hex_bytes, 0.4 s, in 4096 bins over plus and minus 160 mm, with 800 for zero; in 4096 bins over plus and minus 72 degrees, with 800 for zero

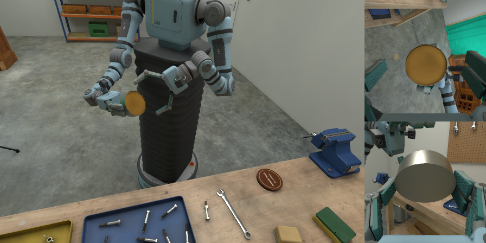R -153 402 577, 84 -25 -49, -52 -4 -86, 90. L -97 362 558, -80 51 -32, -57 -80 16, 120. Camera 606, 5 63 78, 100 -8 0

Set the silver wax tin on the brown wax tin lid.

8008008008008008005A770C81D9A9800800800000
